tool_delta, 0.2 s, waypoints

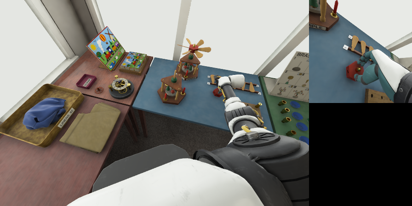R 489 687 570, 0 100 0, 43 0 90, 34, tips 15 22 125, 24 71 125, 7 72 125, -10 40 66, -21 39 60. Base. Camera 732, 0 83 55, 100 0 0

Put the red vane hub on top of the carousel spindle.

R500499504500500500499t500500500i500500500m500499500r500500500l501500500 B500500500
